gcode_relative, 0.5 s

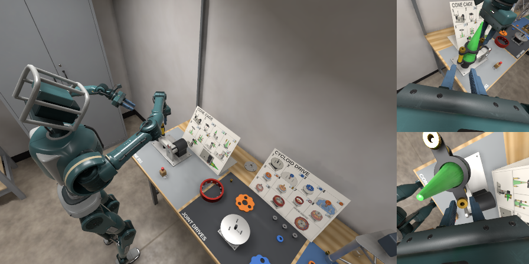R 551 39 243, -1 1 -100, 99 -17 -2, 31. L 458 246 302, 57 -58 -58, -72 -70 -1, 32. Base. Camera 34 -837 1088, 52 53 -67, 75 -66 5

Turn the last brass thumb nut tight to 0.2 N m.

T1 G91 G1 X0.3 Y0.4 Z-0.4 A0.5 B-0.8 C53.3 S30.9
